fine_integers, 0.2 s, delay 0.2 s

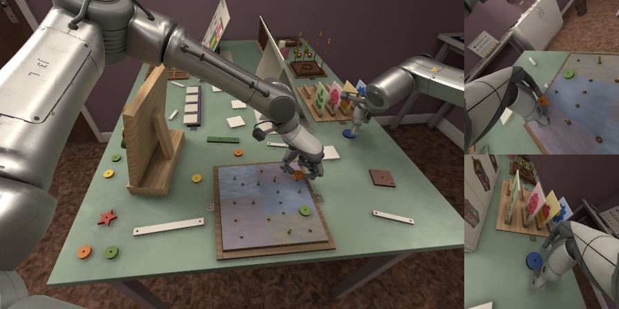R 801 -261 33, 0 0 -100, 97 -26 0, 33, tips 14 17 124, 16 85 126, 7 47 80, -11 44 71. L 541 -77 44, 0 0 -100, 21 98 1, 12, tips 17 -32 122, 18 -72 123, 7 -48 70, -11 -46 62. Base. Head 12 46. Camera 135 16 515, 68 15 -72, 21 -98 0
80077,-26091,3303,24916,19125,54,3266,1395,1682,12430,1598,8475,12551,706,4662,7981,-1105,4351,7106,54072,-7707,4381,3319,31236,79,1186,1655,-3157,12217,1805,-7158,12304,705,-4767,7034,-1118,-4578,6176,0,0,0,2166,8005

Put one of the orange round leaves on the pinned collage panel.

80101,-26084,3283,24907,19119,35,3238,1409,1671,12433,1601,8478,12548,710,4691,7916,-1104,4358,7106,54149,-7872,2965,3314,31235,-36,0,1658,-3567,12111,1869,-6734,12167,707,-4775,7035,-1116,-4581,6169,-1,0,0,2166,8005
